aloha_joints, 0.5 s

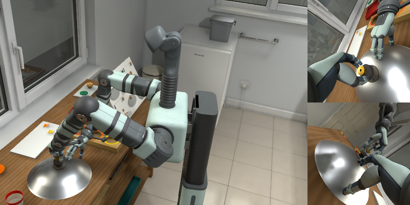R joints 101 8 -5 97 -68 15 -79, 483 -54 43, 23 44 -87, 39 77 50, 80, tips 13 -7 104, 20 86 105, 5 85 105, -8 34 56. L joints 127 4 21 102 -3 2 -40, 525 38 116, -1 1 -100, -70 71 1, 34, tips 12 -16 104, 20 -63 105, 5 -63 105, -9 -35 49. Torso joints 687. Base. Camera 42 1144 1131, 5 -86 -51, -99 -10 7
[2.219, 0.077, 0.368, 1.784, -0.056, 0.029, -0.698, 0.43, 0.012, -0.016, 0.104, 0.020, -0.063, 0.105, 0.005, -0.063, 0.105, -0.009, -0.035, 0.049, 1.767, 0.143, -0.087, 1.702, -1.188, 0.266, -1.387, 0.99, 0.013, -0.007, 0.104, 0.020, 0.086, 0.105, 0.005, 0.085, 0.105, -0.008, 0.034, 0.056, 0.687, 0.000, 0.000, 0.000]

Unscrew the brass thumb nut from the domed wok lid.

[1.973, 0.066, 0.280, 1.223, -0.531, -0.848, -1.395, 0.46, 0.013, -0.014, 0.104, 0.020, -0.064, 0.106, 0.005, -0.064, 0.105, -0.009, -0.034, 0.055, 1.767, 0.129, -0.091, 1.698, -1.151, 0.266, -1.361, 0.81, 0.013, -0.007, 0.104, 0.020, 0.086, 0.105, 0.005, 0.068, 0.106, -0.008, 0.034, 0.055, 0.687, 0.000, 0.000, 0.000]
